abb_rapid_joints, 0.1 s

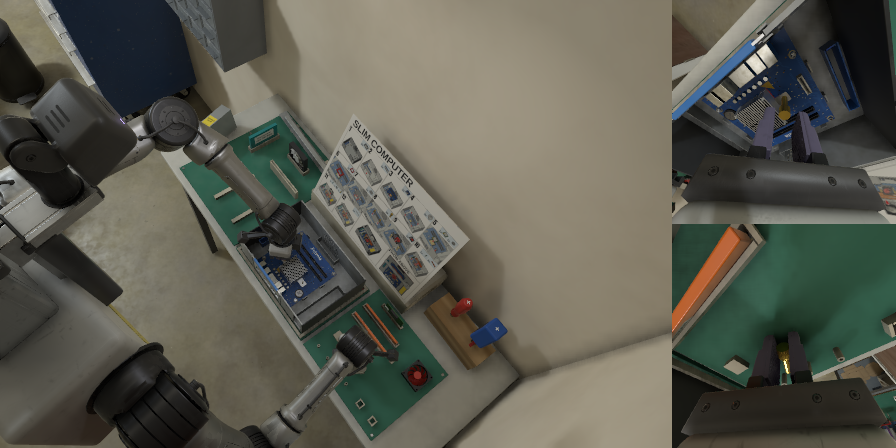R joints -2 17 7 103 18 -103 -141, 382 -374 12, 0 0 -100, -67 -75 0, 14. L joints 86 -1 -126 82 -90 53 -153, 471 -59 90, 1 -1 -100, 85 53 0, 24. Torso joints 467. Base. Camera 135 -412 1254, 38 23 -90, 65 -76 8
T_ROB_R: MoveAbsJ [-1.9,17.5,6.9,103.3,18.1,-102.9,-140.6], vmax, fine, tool0;
T_ROB_R: g_MoveTo 14.4;
T_ROB_L: MoveAbsJ [86.2,-1.3,-126.3,82.2,-89.7,52.8,-153.1], vmax, fine, tool0;
T_ROB_L: g_MoveTo 24.0;
Set_torso [466.9];
Set_base [0.0,0.0,0.0];

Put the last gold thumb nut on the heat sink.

T_ROB_R: MoveAbsJ [-1.7,17.9,7.1,104.5,18.6,-104.3,-140.3], vmax, fine, tool0;
T_ROB_R: g_MoveTo 11.0;
T_ROB_L: MoveAbsJ [86.2,-1.3,-126.3,82.1,-89.6,52.9,-153.1], vmax, fine, tool0;
